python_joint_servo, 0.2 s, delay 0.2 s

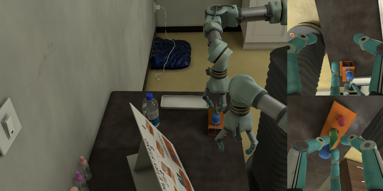R joints 88 15 -94 100 -124 101 71, 456 -4 101, -1 3 -100, -95 30 2, 25, tips 0 -21 147, 18 10 147, -18 10 147. L joints 85 51 -82 110 -131 116 32, 468 262 149, 0 0 -100, 98 21 0, 80, tips 0 49 147, 41 -24 146, -41 -24 147. Torso joints 266. Base. Camera 776 1026 978, -2 -80 -60, -99 8 -8
right.servo_j([1.527, 0.270, -1.647, 1.748, -2.165, 1.763, 1.241])
right.gripper.move(0.025)
right.move_thumb(0.000, -0.021, 0.147)
right.move_index(0.018, 0.010, 0.147)
right.move_middle(-0.018, 0.010, 0.147)
left.servo_j([1.489, 0.889, -1.432, 1.915, -2.278, 2.033, 0.556])
left.gripper.move(0.080)
left.move_thumb(0.000, 0.049, 0.147)
left.move_index(0.041, -0.024, 0.146)
left.move_middle(-0.041, -0.024, 0.147)
torso.move(0.266)
base.move(0.000, 0.000, 0.000)

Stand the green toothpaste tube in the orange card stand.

right.servo_j([1.634, 0.329, -1.582, 1.910, -2.095, 1.855, 1.297])
left.servo_j([1.489, 0.889, -1.432, 1.916, -2.278, 2.033, 0.557])
left.move_thumb(0.000, 0.048, 0.147)
left.move_index(0.042, -0.025, 0.146)
left.move_middle(-0.042, -0.024, 0.147)
